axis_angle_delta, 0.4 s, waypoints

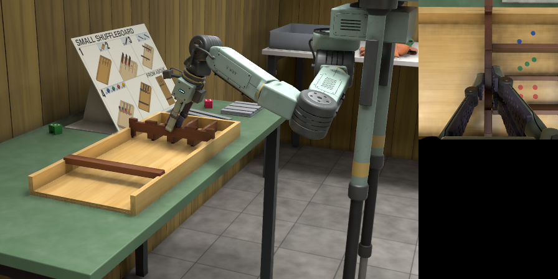R 619 255 71, 41 0 -91, 1 -100 0, 12. Base. Camera -140 1724 543, 38 -87 -30, -91 -41 1

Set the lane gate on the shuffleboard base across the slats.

position: 0.0 0.0 -1.8; rotation: -0.44 0.89 -0.10 0.5; gripper: 0.0
